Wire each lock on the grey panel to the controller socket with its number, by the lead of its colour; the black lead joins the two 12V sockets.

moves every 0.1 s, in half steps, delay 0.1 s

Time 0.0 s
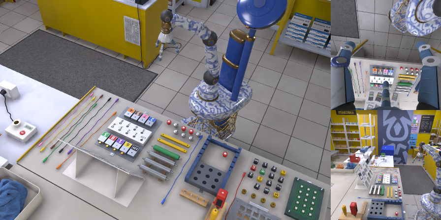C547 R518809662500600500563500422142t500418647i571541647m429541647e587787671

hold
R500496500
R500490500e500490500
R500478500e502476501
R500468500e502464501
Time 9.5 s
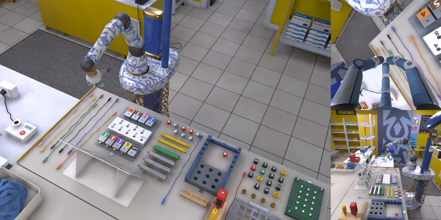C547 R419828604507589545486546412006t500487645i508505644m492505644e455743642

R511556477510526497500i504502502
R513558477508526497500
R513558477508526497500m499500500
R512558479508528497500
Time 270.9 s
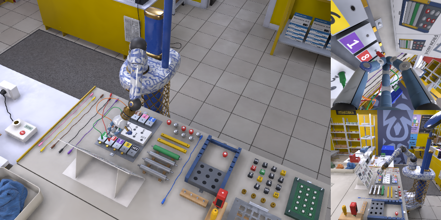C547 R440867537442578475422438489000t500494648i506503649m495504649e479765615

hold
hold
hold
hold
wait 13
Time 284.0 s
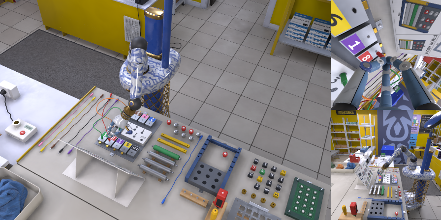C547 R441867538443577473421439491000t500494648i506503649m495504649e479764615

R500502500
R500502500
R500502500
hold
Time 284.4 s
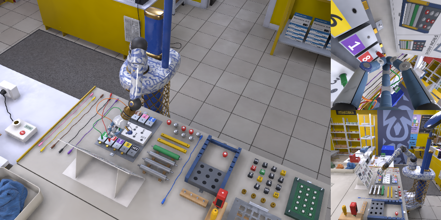C547 R441868537443577473421439491000t500494648i506503649m495504649e479764615

R500502500
hold
R500502500
hold
R500502500
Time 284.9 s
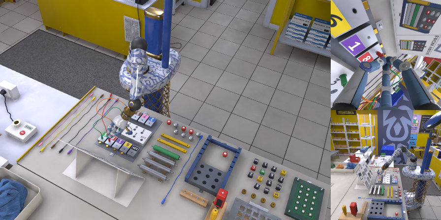C547 R441868537443577473421439491000t500494648i506503649m495504649e480765615

hold
R500502500
R499504502
hold
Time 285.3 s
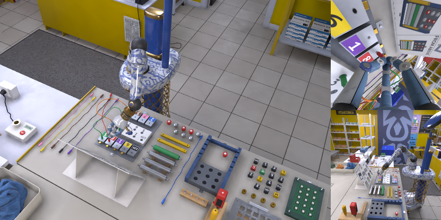C547 R441868537443577473421439491000t500495648i506504649m495504649e480765615

R500498500
hold
hold
hold
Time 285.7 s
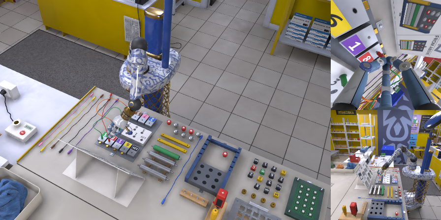C547 R441868537443577473421439491000t500494648i506504649m495504649e480765615

R500500500
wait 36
R499502502
R499504502
R500504500
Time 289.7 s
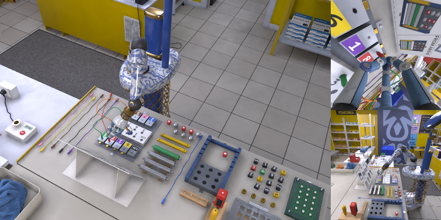C547 R441868538443577473421439491000t500495648i506504649m495504649e480765615

R500504500
R500506500
R500506500
R500500500
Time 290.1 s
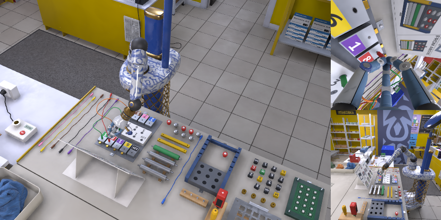C547 R441869538443577472421439491000t500495648i506504649m495504649e480765615

hold
hold
hold
hold
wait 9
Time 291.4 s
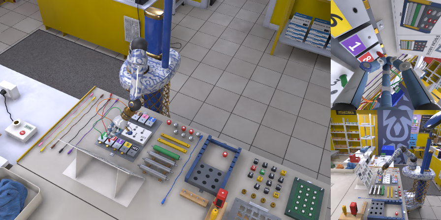C547 R441869538443577473421439491000t500495648i506504649m495504649e480765615

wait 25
R500502500
R500504500
R500506500
R500510500
R502512501
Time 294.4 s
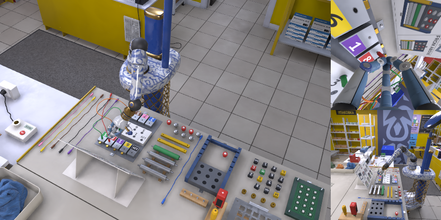C547 R441869538443577472422439491000t500495647i506504649m495504649e480765614

R502512501
hold
hold
hold
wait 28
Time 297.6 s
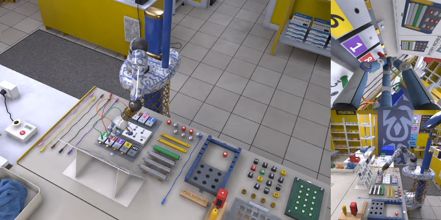C547 R441870538443577472422438491000t500495647i506504649m495505649e481766614

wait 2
R498504499t500513493m519487487
R497498501t500508495i487492491m513491490
R494496500503498493500t500499498i497497496m502497495
R490496498505498487500t500494499i503501497m496501497
R488498497507498481500i504502498m496502498
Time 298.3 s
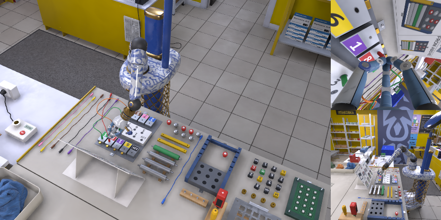C547 R441869538445579473420441489000t500493647i507504648m493504648e479765615

R489498496511496477500m496502499
R491500496515496472500i503503500m498501500
R493502497517496472500i501501500
R494506498517496472500
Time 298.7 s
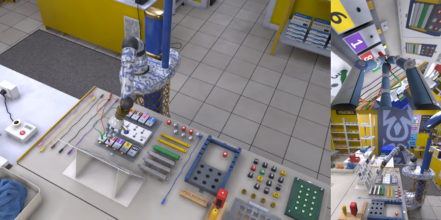C547 R439870537462590481411459482007t500489646i511506646m490505646e464764615

R495508496516496470500
R493508495516498470500
R493510497515498472500
R494510498515498472500m500501501
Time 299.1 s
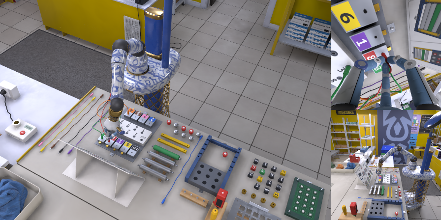C547 R439871537479597490405477477007t500489646i511506646m490505646e454768614

R494512498515500474500
R496508499511500483500
R498504499i499499501
R500502500501500498500
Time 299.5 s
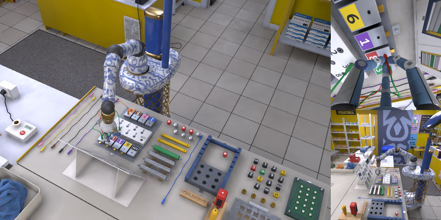C547 R438873537494600499403494475008t500489646i511506646m489506647e446776612

hold
hold
hold
hold
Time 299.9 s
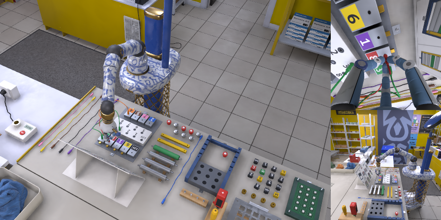C547 R438872537495600499403495475008t500489646i510506647m489506647e446776612

Ri499500499m501500499
Rm502500499
R504502501t500505500
R507502503m501500500
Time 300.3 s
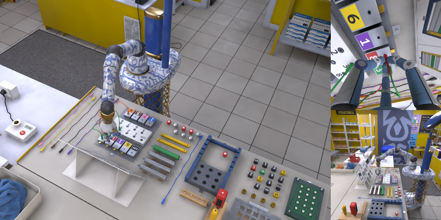C547 R438873537495600499403495475007t500490647i510506647m489506647e446776612

R507504503t500505500
R506508500t500501499m502498499
R503512499t500505497i492495496m508494496
R502516501t500505497
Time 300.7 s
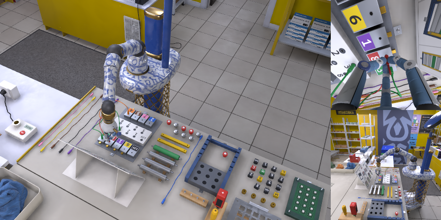C547 R439873537495600498403494475005t500493646i510507647m490507647e446776612

R502518501m508495496
R502520501
R502522501
R502524501
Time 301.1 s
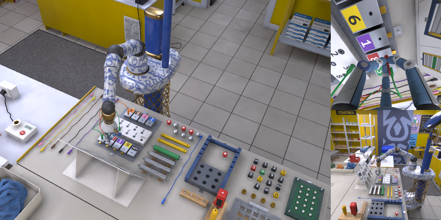C547 R439874537494600498403494475004t500493646i510506646m490506646e446777612

R502520501
R500520500
hold
hold
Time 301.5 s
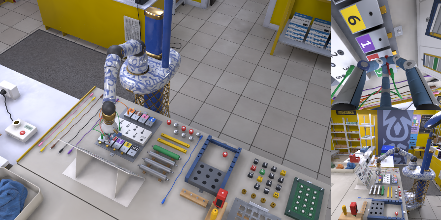C547 R439874537494600498403494475004t500493646i510505646m490506646e446777612

R500510500t500504498i494497497m507496497
R500502500t500499499i498499499m503499499
R500500500t500493500i502502500m498502500
R502496501t500492501i504503501m497503501
R506480502t500493501i504503501m497503501
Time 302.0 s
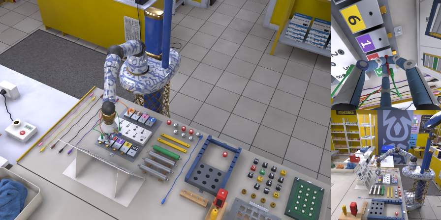C547 R439874537495600498403494475007t500491646i511506646m489506646e446776612

R511462504m497502500
R527442508m497502500
R539426511m499501500
R532404511e514454529
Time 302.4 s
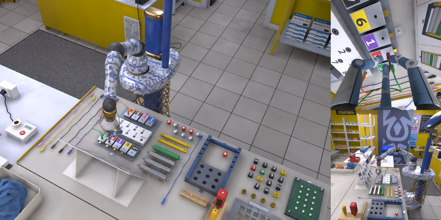C547 R442867538495600498403494475017t500484647i514508647m486508647e448772614

R516388515501496498500m501499500e506454534
R499388540502486494500e494440554
R493396572503474493500e488428575
R485420604506464490500e481424592
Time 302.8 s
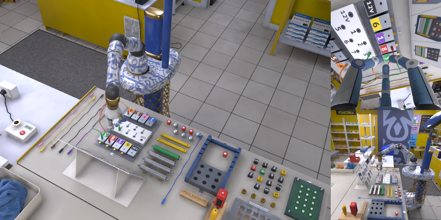C547 R446843544497600498405496469017t500484647i514508647m486508647e449756627

R481448621509458488500e483432599
R477470631510454487500
R474484634510454487500
R470494637511456489500
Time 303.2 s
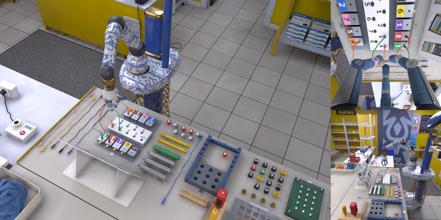C547 R443833566503600501416503445017t500484647i514508647m486508647e447746643

R467500635513458490500
R465508634513456490500
R461516633514458491500
R459526632514458492500
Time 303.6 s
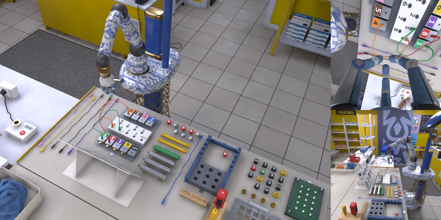C547 R436833597509599511441514420017t500484647i514508647m486508647e453736663

R459538626513458494500
R459560615513460494500
R463582599512464496500
R473602569511472498500
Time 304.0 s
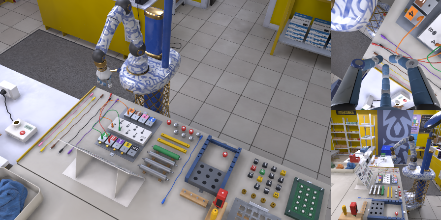C547 R428843622509597521466523409017t500484647i514508647m486508647e453735667

R485610537509480499500
R494598515504488500500
R499574504502492501500e445530470
R500540500
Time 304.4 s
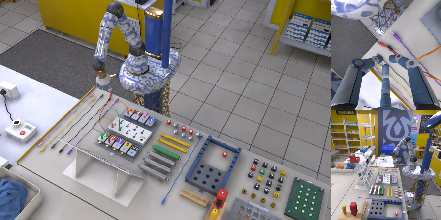C547 R425863629507596527479528406017t500484647i514508647m486508647e440741661

R500514500
hold
hold
R500508494498498499500
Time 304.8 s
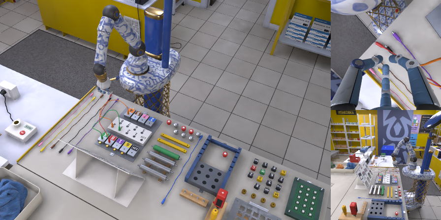C547 R425867629506596527479528406017t500484647i514508647m486508647e438742660

R499518487497496497500
R499528480495494496500
R498536478493492495500
R499544480493492497500
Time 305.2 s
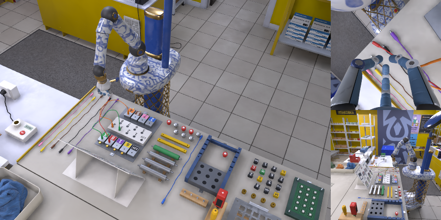C547 R425871626507597525483526405017t500484647i514508647m486508647e434746657

R500546485493492497500
R503544493
R502538501
R502530505498500499500
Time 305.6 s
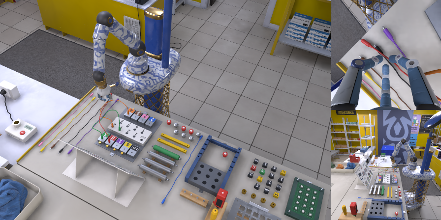C547 R425879624508597522488522403017t500484647i514508647m486508647e429750653

R502520505
hold
R500504500
hold
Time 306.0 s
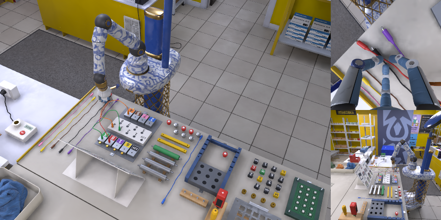C547 R425884624508597521488522403016t500485646i514508647m486508647e427752651

hold
hold
hold
hold
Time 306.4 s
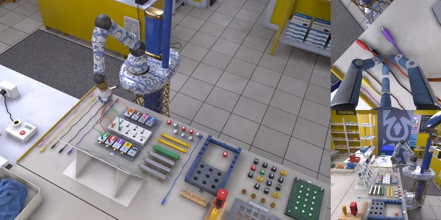C547 R425884624508597521488522403016t500484646i514508647m486508647e427752651

hold
Rm500501500
hold
R500500500502500501500
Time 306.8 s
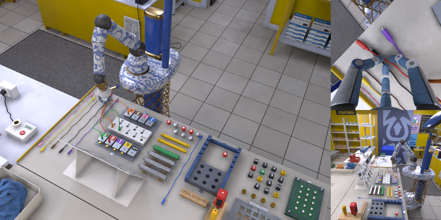C547 R425884624508597521488522403016t500484646i514508647m486508647e427752651

R501498498514498501500t500499501
R500496496528498500500
R500498494537498499500t500499500
R500502496539500500500t500500499
